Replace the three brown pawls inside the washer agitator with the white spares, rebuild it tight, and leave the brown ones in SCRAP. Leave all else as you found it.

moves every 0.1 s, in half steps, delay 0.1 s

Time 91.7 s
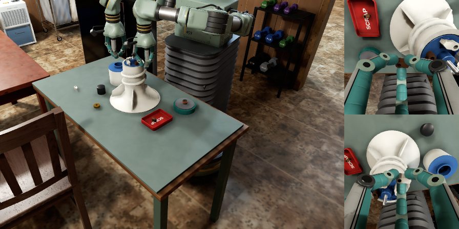C537 R442633540500600501495499600013t500486647i513507647m487507647e421578607 L474642525500600501403500523013t500514647i513493646m487492646e543586510

R606448522500476500500e527474476 L555592415500486500500
R589492518500482500500 L555594415500488500500
R564540512501486499500 L552596415497488500500i498501499
R536570508501490499500 L547598424497490500500
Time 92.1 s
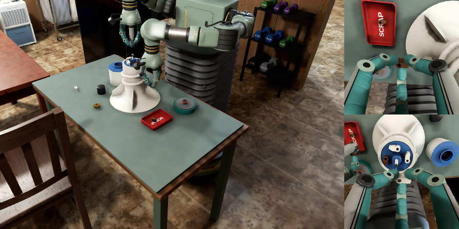C537 R459623543499600501480499598013t500486647i513507647m487507647e426572604 L483657511500600501401500515013t500514647i512492646m487492646e553597502

R516576503 L539600435497490500500
R504558504 L529592456500492500500
R503532503 L518578476
L511554491
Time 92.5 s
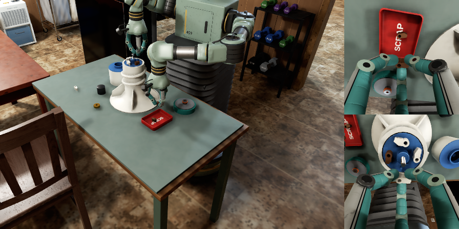C537 R463634544500600501476499597013t500486647i513507647m487507647e424578601 L489674500500600500400500509013t500514647i512492646m487492646e560607499

hold
hold
L501500501
hold
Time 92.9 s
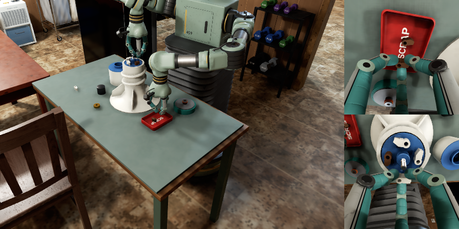C537 R463636544500600501476499597013t500486647i513507647m487507647e424579601 L491681498500600500400500509013t500514647i512492646m487492646e561612498

Rm504497498
hold
hold
R500498503 L500496503
R497498503 L497496503
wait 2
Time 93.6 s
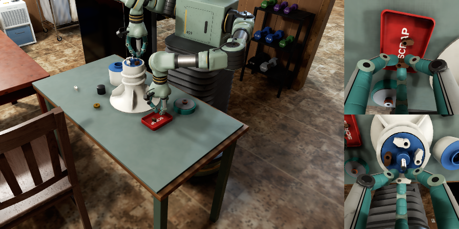C537 R463636544500600501476499597013t500486647i512507647m487507647e424580601 L490681498500600500400500509013t500514647i512492646m487492646e561612498

R501498501
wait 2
R501502501500496500500
R499508501501494501500
R499512501 Lm504501499
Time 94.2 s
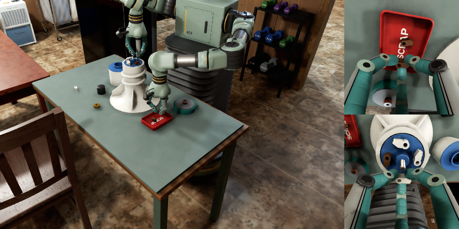C537 R463636544500600501475499597013t500486647i512507647m487507647e424580601 L490681498500600500400500509013t500514647i512492646m487492646e560612499

R499514501
R501514501500498500500
R501512501
R501508501
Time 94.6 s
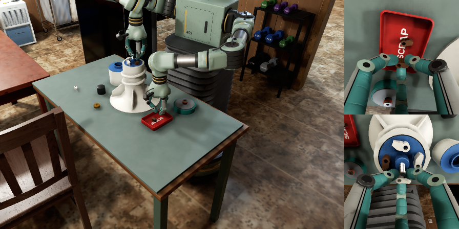C537 R462639544500600502473498596013t500486647i512507647m487507647e423581601 L490681498500600500400500509013t500514647i512492646m487492647e560612499

hold
hold
hold
R503500503 L504512501
R503504503t500502499i498499499m503498499 L507528501
